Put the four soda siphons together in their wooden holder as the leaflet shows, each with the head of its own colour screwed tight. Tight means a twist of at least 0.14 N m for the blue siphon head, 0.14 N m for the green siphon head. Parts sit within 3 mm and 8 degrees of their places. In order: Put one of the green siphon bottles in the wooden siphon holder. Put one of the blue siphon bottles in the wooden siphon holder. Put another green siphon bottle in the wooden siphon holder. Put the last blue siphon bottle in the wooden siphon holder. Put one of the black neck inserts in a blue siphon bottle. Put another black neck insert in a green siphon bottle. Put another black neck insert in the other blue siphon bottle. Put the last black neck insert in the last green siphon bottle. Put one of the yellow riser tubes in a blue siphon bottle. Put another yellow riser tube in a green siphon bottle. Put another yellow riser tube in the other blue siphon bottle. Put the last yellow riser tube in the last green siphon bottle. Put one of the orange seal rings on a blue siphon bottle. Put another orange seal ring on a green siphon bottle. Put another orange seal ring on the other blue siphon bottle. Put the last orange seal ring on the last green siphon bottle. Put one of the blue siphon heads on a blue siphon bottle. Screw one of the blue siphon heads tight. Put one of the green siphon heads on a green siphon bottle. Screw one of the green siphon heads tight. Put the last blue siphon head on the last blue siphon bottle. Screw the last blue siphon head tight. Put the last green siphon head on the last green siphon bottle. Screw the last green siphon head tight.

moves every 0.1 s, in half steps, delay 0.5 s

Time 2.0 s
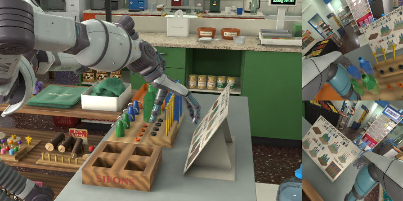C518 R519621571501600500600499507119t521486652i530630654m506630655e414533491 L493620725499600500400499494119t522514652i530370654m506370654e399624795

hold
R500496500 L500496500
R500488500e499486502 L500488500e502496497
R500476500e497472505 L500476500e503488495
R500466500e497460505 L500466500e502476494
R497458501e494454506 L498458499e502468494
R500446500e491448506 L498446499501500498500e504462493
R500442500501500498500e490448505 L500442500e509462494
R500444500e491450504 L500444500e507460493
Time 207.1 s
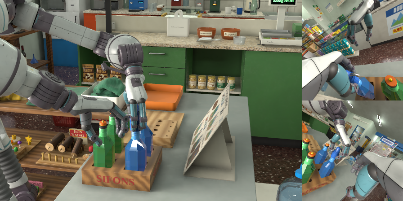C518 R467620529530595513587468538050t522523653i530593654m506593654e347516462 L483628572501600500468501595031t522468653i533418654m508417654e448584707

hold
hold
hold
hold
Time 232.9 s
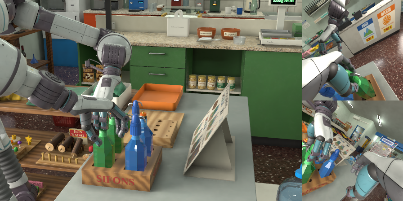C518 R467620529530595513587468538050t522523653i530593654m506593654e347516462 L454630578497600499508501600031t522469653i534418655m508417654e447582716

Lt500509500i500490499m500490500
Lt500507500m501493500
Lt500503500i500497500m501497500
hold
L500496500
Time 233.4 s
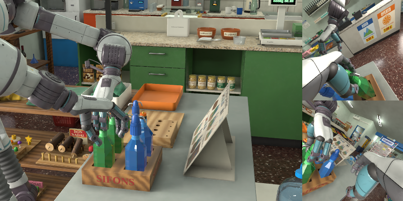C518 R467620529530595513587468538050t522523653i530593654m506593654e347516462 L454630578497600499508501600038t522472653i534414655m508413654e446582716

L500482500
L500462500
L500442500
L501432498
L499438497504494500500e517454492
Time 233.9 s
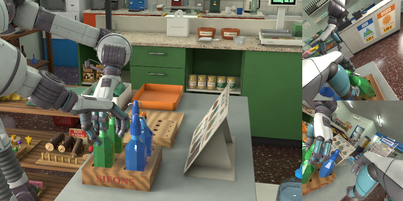C518 R467620529530595513587468538050t522523653i530593654m506593654e347516462 L454630578497600499508501600053t522479653i534405655m509405654e446582716

L498448499509486501500
L496450502513478501500
L490454508516472501500
L477468521516468501500
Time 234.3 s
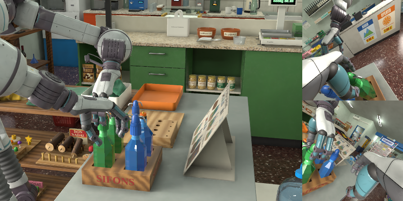C518 R467620529530595513587468538050t522523653i530593654m506593654e347516462 L454623578498600499508501600053t522479653i534405655m509405654e448579716

L467486533516468501500
L466496538516472501500
L471498534514478500500
L479500525510486499500
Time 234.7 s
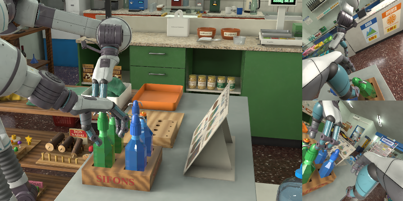C518 R467620529530595513587468538050t522523653i530593654m506593654e347516462 L454611578497600504499496600053t522479653i534405655m509405654e451569714

L487502513506490502500
L494500506
hold
hold
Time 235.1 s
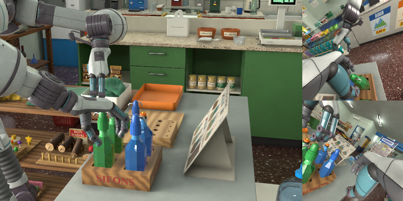C518 R467620529530595513587468538050t522523653i530593654m506593654e347516462 L448607585494599515477484596053t522479653i534405655m509405654e453562715

Lt500481501i496482500m496510502
Lt499477499i495489501m496517495
Lt503466490i496492501m498517494
Lt505466487i499496501m501517493
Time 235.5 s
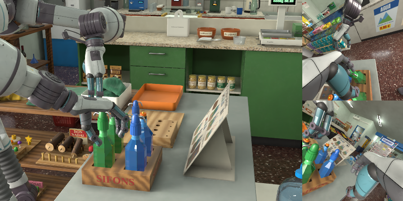C518 R467620529530595513587468538050t522523653i530593654m506593654e347516462 L445607588492598519469479593053t522479653i534405655m509405654e453561716

Lt507468483i500495500m501516491
Lt507471479i500494500m501515491
Lt507475477i500494500m501514490
Lt506480480i500495500m500513489
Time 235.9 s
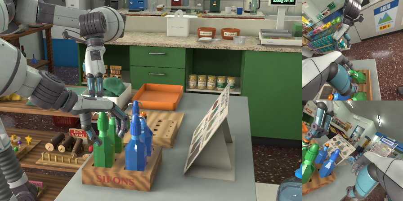C518 R467620529530595513587468538050t522523653i530593654m506593654e347516462 L445607589492598519469479593040t521464654i531393655m506415654e453561716

Lt504485486i500495500m500512489
Lt502489491i500495499m499511488
Lt501494492i500495499m501510487
Lt501495492i500496499m500509487
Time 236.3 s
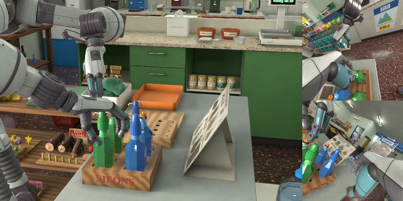C518 R467620529530595513587468538050t522523653i530593654m506593654e347516462 L445607589492598519469479593000t529423634i530387656m507437642e453561716

L500504500i500498500m501508487
L499520502501500498500i500499500m500507487
L499538502i500498500m500504490e498514503
L496554502m500501492e494524506
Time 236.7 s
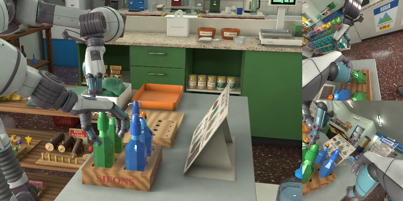C518 R467620529530595513587468538050t522523653i530593654m506593654e347516462 L445607589492598519469479593000t535403617i530378655m507453628e453561716

L495560508m500499494
L491544530t501496494m500498495
L488524549m500498495
L503506562m500498495
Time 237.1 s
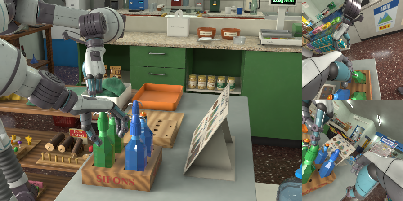C518 R467620529530595513587468538050t522523653i530593654m506593654e347516462 L445608589493598520469479593000t535401614i530371654m507464610e453561716

L525504561m500498495
L547502545500500500500m500497496
L561502523m500497496e496486521
L566502493i498504502m500497496
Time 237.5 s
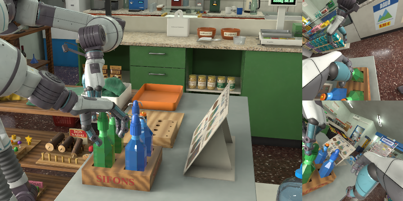C518 R467620529530595513587468538050t522523653i530593654m506593654e347516462 L444619591493598520469479593000t535402615i530369653m507465600e451567719

L561502468i498505502m500497496
L540500445i497505502m500497496
L514500433i498502501m500497496
L484500435i500501500m500497496
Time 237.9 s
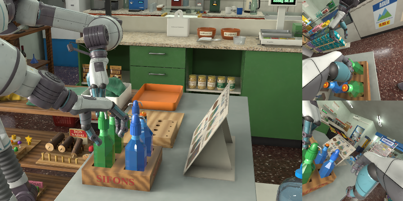C518 R467620530530595513587468538050t522523653i530593654m506593654e347516462 L448620603494598519469480593000t536402615i531369653m507461594e446567731

L461500446i502500500m500497496
L441502469m500497496
L433502493i502503501m500496496e500502493
L437502521i502508503
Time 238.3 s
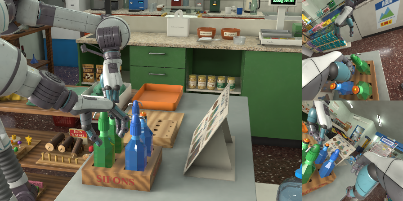C518 R467620529530595512587468538050t522523653i530593654m506593654e347516462 L460620597493598520469479593000t536402615i529371654m507457588e449566725

L450500544
L475502562i500504502
L500502567i499500500
L531500560i499500500
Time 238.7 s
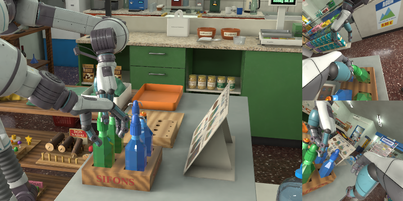C518 R467620529530595513587468538050t522523653i530593654m506593654e347516462 L453620587493598520469479593000t536401614i529370653m507453583e452567715

L550502544
L565500518i499503501
L566502493i498506502e509486489
L556500465i498508502
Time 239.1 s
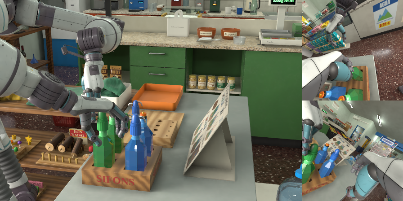C518 R467620529530595513587468538050t522523653i530593654m506593654e347516462 L443621594494598519469480593000t536402615i531370654m507450580e449568722

L538500444i498508502
L510500433
L484502435i500501501
L457502449i501499500
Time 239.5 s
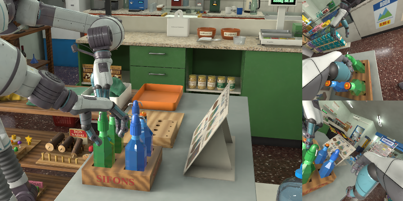C518 R467620530530595513587468538050t522523653i530593654m506593654e347516462 L452621603493598519469480593000t536402614i531368653m507450580e446567731

L441500469i502501501
L435500498i502501500
L437502524i503503501e493502522
L454502546i502507502e488498545
